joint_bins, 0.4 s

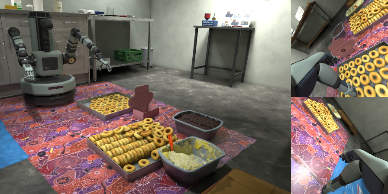R joints 161 14 1 108 7 -16 -15, 541 -249 386, 0 0 -100, 100 7 0, 81, tips 13 -10 103, 18 89 104, 3 90 105, -11 90 102. L joints 160 4 -22 108 4 -16 11, 509 395 385, 0 0 -100, -82 -57 0, 81, tips 13 10 103, 18 -89 104, 3 -90 105, -11 -90 102. Torso joints 18. Base. Camera 2437 -547 834, -76 57 -31, 59 81 4

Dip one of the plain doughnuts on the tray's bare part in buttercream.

128 128 128 128 128 128 128 255 128 128 128 128 128 128 128 128 128 128 128 128 128 128 128 128 128 128 128 255 128 128 128 128 128 128 128 128 128 128 128 128 128 140 101 132
